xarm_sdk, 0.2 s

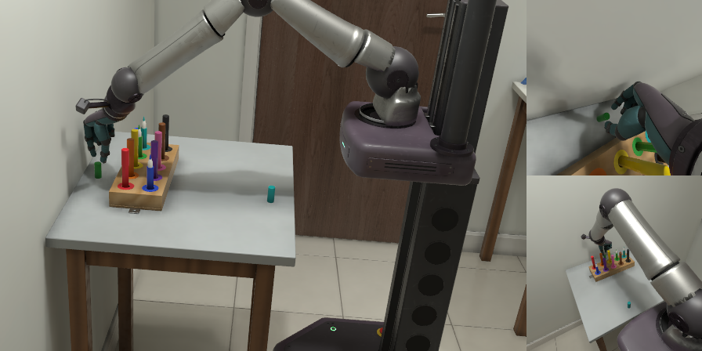R 732 -33 61, -1 0 -100, 71 -71 -1, 16, tips 15 25 124, 15 68 126, 6 43 74, -10 40 66, -21 39 59. Base. Camera 344 1515 790, -1 -90 -44, -100 -3 8
arm.set_servo_cartesian([732.0, -33.4, 60.7, -179.6, 0.0, 45.0])
arm.set_gripper_position(138)
arm.move_thumb(14.6, 25.0, 124.0)
arm.move_index(14.8, 67.8, 125.8)
arm.move_middle(6.2, 43.3, 73.8)
arm.move_ring(-10.0, 40.4, 66.3)
arm.move_little(-21.2, 39.0, 59.5)
base.move(0.0, 0.0, 0.0)

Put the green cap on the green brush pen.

arm.set_servo_cartesian([732.2, -31.7, 47.0, -180.0, -0.2, 45.0])
arm.set_gripper_position(102)
arm.move_thumb(15.6, 29.0, 124.9)
arm.move_index(15.8, 60.8, 125.8)
arm.move_middle(6.4, 43.3, 73.5)
arm.move_ring(-10.0, 40.3, 65.8)
arm.move_little(-21.5, 39.7, 58.7)
base.move(-0.1, 0.0, 0.0)
